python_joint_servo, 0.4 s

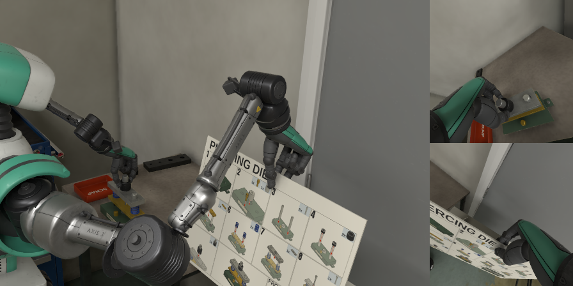R joints 112 75 -63 90 87 -106 12, 443 -439 403, -18 -1 -98, 98 2 -18, 0, tips 16 39 124, 25 50 126, 7 51 124, -10 43 56, -22 42 51. L joints 103 63 -103 138 49 -82 90, 418 165 131, 0 1 -100, -98 -17 0, 14, tips 15 -26 124, 15 -67 125, 7 -43 67, -10 -40 60, -21 -40 54. Torso joints 257. Base. Camera -214 -1112 907, 55 73 -42, 81 -58 4
right.servo_j([1.949, 1.317, -1.105, 1.566, 1.522, -1.846, 0.210])
right.gripper.move(0.000)
right.move_thumb(0.016, 0.039, 0.124)
right.move_index(0.025, 0.050, 0.126)
right.move_middle(0.007, 0.051, 0.124)
right.move_ring(-0.010, 0.043, 0.056)
right.move_little(-0.022, 0.042, 0.051)
left.servo_j([1.803, 1.093, -1.805, 2.411, 0.862, -1.430, 1.577])
left.gripper.move(0.014)
left.move_thumb(0.015, -0.026, 0.124)
left.move_index(0.015, -0.067, 0.125)
left.move_middle(0.007, -0.043, 0.067)
left.move_ring(-0.010, -0.040, 0.060)
left.move_little(-0.021, -0.040, 0.054)
torso.move(0.257)
base.move(0.000, 0.000, 0.000)

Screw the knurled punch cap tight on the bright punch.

right.servo_j([1.950, 1.316, -1.105, 1.566, 1.522, -1.848, 0.210])
right.move_thumb(0.025, 0.075, 0.104)
right.move_index(0.017, 0.029, 0.115)
right.move_middle(0.005, 0.037, 0.116)
right.move_ring(-0.011, 0.042, 0.056)
right.move_little(-0.021, 0.041, 0.051)
left.servo_j([1.839, 1.318, -1.844, 2.330, 1.224, -0.877, 0.497])
left.gripper.move(0.000)
left.move_thumb(0.016, -0.044, 0.119)
left.move_index(0.018, -0.049, 0.120)
left.move_middle(0.007, -0.045, 0.063)
left.move_ring(-0.010, -0.042, 0.056)
left.move_little(-0.021, -0.041, 0.051)
torso.move(0.258)
